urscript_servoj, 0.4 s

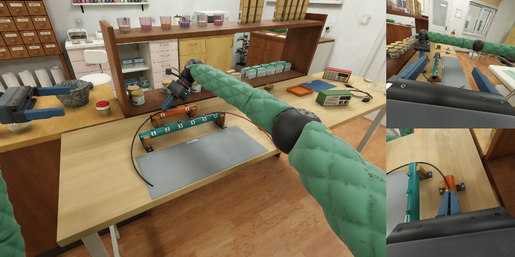R joints 84 -11 -79 41 -59 88 -83, 836 374 930, -50 50 -71, 70 71 0, 3. L joints 10 32 50 131 -70 89 -24, 490 498 1111, 61 -79 -7, -79 -61 -5, 110. Torso joints 563. Camera 146 33 1340, 79 24 -56, 29 -96 0
servoj([1.4632, -0.1965, -1.3712, 0.7153, -1.0301, 1.5369, -1.4569]) # right
rq_move(248) # right
servoj([0.1739, 0.5528, 0.8726, 2.2841, -1.2298, 1.5507, -0.4155]) # left
rq_move(0) # left
set_torso([0.563])

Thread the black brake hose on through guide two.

servoj([1.4623, -0.2069, -1.3630, 0.6758, -1.0210, 1.5740, -1.5106]) # right
rq_move(255) # right
